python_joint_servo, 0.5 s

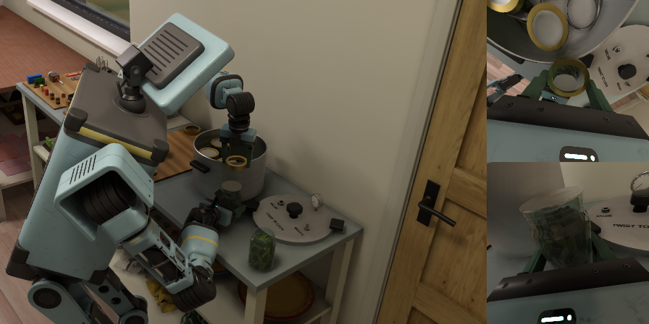R joints 59 7 -87 97 -33 -39 -107, 406 203 42, 62 76 -20, 78 -63 -1, 75. L joints 126 55 -100 123 96 -86 132, 417 240 188, 1 0 -100, 91 -40 1, 73. Torso joints 437. Base. Camera 171 -1315 1082, 15 86 -49, 99 -13 7
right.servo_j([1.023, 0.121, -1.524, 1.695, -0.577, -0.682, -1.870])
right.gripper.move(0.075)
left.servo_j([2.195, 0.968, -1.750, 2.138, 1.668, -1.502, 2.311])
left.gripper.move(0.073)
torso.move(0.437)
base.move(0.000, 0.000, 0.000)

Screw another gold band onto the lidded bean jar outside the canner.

right.servo_j([1.021, 0.123, -1.522, 1.694, -0.580, -0.677, -1.867])
right.gripper.move(0.070)
left.servo_j([2.176, 0.937, -1.747, 2.147, 1.655, -1.492, 2.368])
left.gripper.move(0.064)
